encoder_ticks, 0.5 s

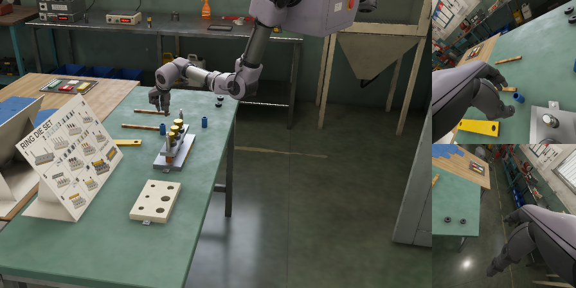R joints -13 69 127 43 -62 40, 449 -425 376, 0 0 -100, 100 0 0, 96, tips 15 -12 123, 26 105 124, 5 106 125, -16 106 122, -40 102 103. L joints 13 -1 82 15 -61 -27, 545 222 126, 0 0 -100, -92 40 0, 45, tips 15 -17 124, 23 -76 125, 5 -77 126, -11 -40 66, -27 -38 59. Torso joints 673. Base. Camera -664 1349 869, 55 -68 -48, -77 -64 2
1905,2831,3497,2536,1337,2499,96,15,-12,123,26,105,124,5,106,125,-16,106,122,-40,102,103,2191,2037,2976,2216,1358,1739,45,15,-17,124,23,-76,125,5,-77,126,-11,-40,66,-27,-38,59,673,0,0,2048

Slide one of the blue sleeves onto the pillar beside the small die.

1904,2833,3497,2538,1339,2500,96,15,-12,123,26,105,124,5,106,125,-16,106,122,-40,102,103,2262,2042,2794,2290,1438,1619,45,15,-17,124,23,-76,125,5,-77,126,-11,-40,66,-27,-38,59,673,0,0,2048
